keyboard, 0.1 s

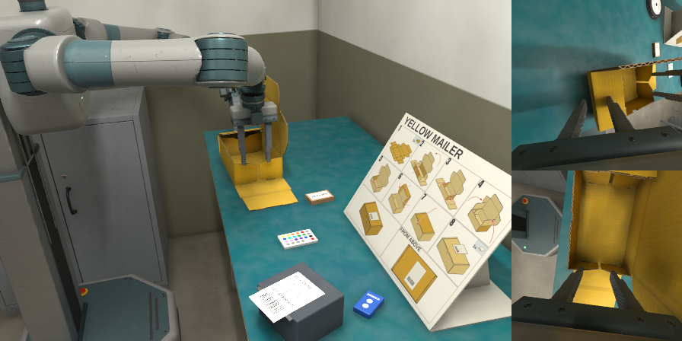R -24 529 1172, 0 100 1, 97 0 24, 64. L -84 525 1426, 13 87 -48, 23 -50 -84, 47. Base. Camera 612, -2 44 90, 100 5 0

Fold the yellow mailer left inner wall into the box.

L> d2 s8 i2 j1 x10
